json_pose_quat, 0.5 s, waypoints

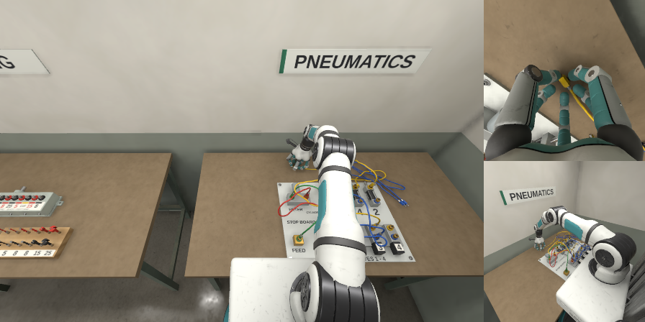R 743 -123 28, 1 12 -99, -11 -99 -12, 32, tips 0 -24 146, 23 -8 147, 14 19 147, -14 20 146, -23 -7 146. Base. Camera 22 186 933, 64 0 -77, 0 -100 0
{"arm": {"position": [0.743, -0.123, 0.028], "rotation": [0.059, -0.997, 0.056, 0.000], "gripper": 0.032, "thumb": [0.000, -0.024, 0.146], "index": [0.023, -0.008, 0.147], "middle": [0.014, 0.019, 0.147], "ring": [-0.014, 0.020, 0.146], "little": [-0.023, -0.007, 0.146]}, "base": [0.000, 0.000, 0.000]}

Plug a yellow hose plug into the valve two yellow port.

{"arm": {"position": [0.744, -0.124, 0.016], "rotation": [0.059, -0.997, 0.056, -0.002], "middle": [0.015, 0.020, 0.147], "ring": [-0.014, 0.020, 0.147], "little": [-0.023, -0.008, 0.147]}}
